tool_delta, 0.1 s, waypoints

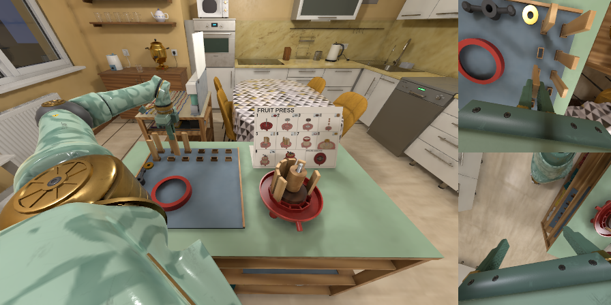R 413 186 -91, 0 100 0, -65 0 76, 110. L -259 391 585, 0 100 1, 9 -1 100, 11. Base. Head 50 40. Camera 564, 0 64 77, 100 0 0

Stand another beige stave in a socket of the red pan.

R500500500500500500500 L470494492500500505489 B500500500
